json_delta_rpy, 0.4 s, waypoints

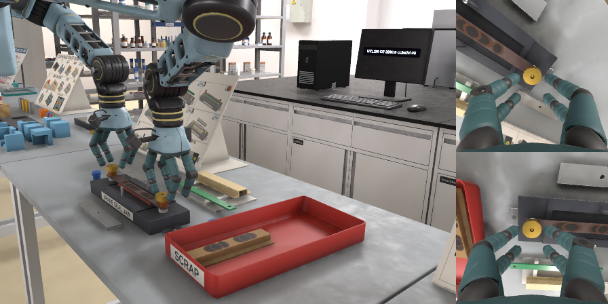R 371 -122 923, 0 0 -100, -8 100 0, 36, tips 18 -26 131, 19 26 131, -19 26 131, -19 -26 131. L 369 131 926, 0 1 -100, -57 82 0, 37, tips 19 27 131, 19 -26 131, -19 -27 131, -19 27 131. Base. Camera -53 -843 1232, 60 75 -27, 78 -62 0

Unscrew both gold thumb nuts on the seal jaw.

{"right": {"position": {"x": 0.0, "y": 0.0, "z": -4.0}, "rotation": {"roll": 0.1, "pitch": -0.1, "yaw": 0.0}, "thumb": {"thumb_x": 0.0, "thumb_y": 0.5, "thumb_z": 0.0}, "index": {"index_x": 0.0, "index_y": -0.3, "index_z": -0.1}, "middle": {"middle_x": 0.0, "middle_y": -0.3, "middle_z": -0.1}, "ring": {"ring_x": 0.0, "ring_y": -0.2, "ring_z": 0.0}}, "left": {"position": {"x": 0.0, "y": 0.0, "z": -8.0}, "rotation": {"roll": -0.1, "pitch": -0.1, "yaw": -0.5}, "thumb": {"thumb_x": 0.0, "thumb_y": 0.1, "thumb_z": -0.4}, "index": {"index_x": 0.0, "index_y": 0.1, "index_z": 0.1}, "middle": {"middle_x": 0.0, "middle_y": -0.1, "middle_z": -0.1}, "ring": {"ring_x": 0.0, "ring_y": 0.1, "ring_z": -0.1}}, "base": {"forward": -0.3, "left": 0.5, "turn_left": 0.1}}
